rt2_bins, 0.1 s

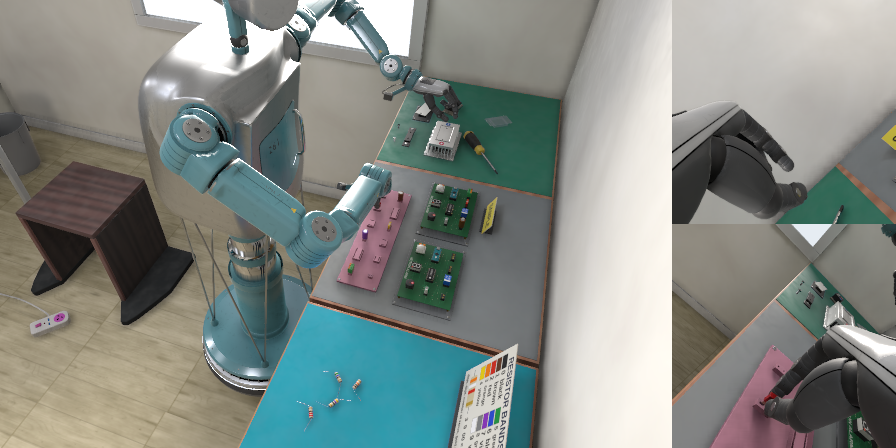R 351 134 21, -1 7 -100, 2 100 7, 0, tips 15 39 124, 17 53 126, 7 44 64. L 482 411 162, 59 -11 -80, -79 14 -60, 7, tips 15 -31 124, 15 -63 125, 6 -44 74. Base. Camera 594 -904 1020, -23 66 -72, 94 33 0

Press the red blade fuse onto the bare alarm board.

0 131 126 138 128 128 121 255 128 128 128 128 128 128 128 128 128 128 128 128 128 128 128 235 128 128 128 128 128 128 128 128 128 128 128 128
